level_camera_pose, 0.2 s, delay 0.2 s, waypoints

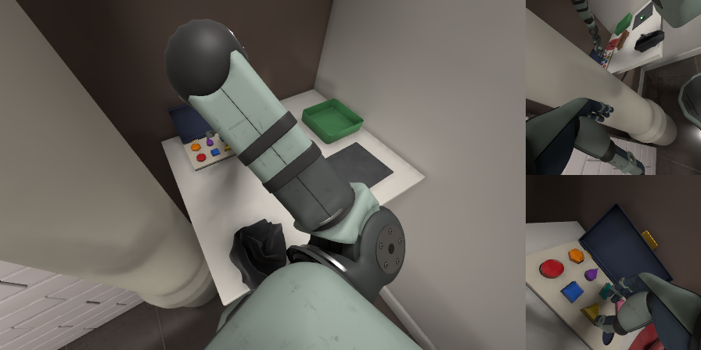R -126 493 513, -1 100 -1, -49 1 87, 31, tips 12 17 105, 20 61 106, 5 61 106, -8 34 55. L -384 388 -156, 0 100 1, -16 1 -99, 81, tips 13 10 103, 18 -89 104, 3 -90 105, -11 -90 102. Base. Head -46 54. Camera 552, 0 81 58, 100 0 0
R468623378499600499451501587031t500500500i500500500m500500500r500500500 L404597211500600501484501401081t500500500i500500500m500500500r500500500 B500500500 E500500

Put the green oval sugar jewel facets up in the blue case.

R470622378499600499451501587032t500499500i500501500m500502500 L404597211500600501486501401081 E502500
